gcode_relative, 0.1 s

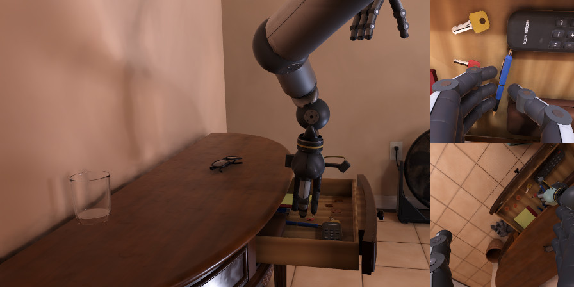R 544 -199 1075, 0 0 -100, 0 100 0, 126, tips 0 -75 145, 23 74 147, 0 74 147, -23 74 147. L 582 20 666, 10 4 -99, -70 72 -4, 13, tips 0 16 145, 23 -15 146, 0 -14 146, -23 -15 146. Camera -256 715 1043, 86 -47 -19, -49 -87 -5

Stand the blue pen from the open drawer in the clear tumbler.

T2 G91 G1 X-0.8 Y-0.4 Z0.8 A0.0 B0.0 C0.0 S23.7
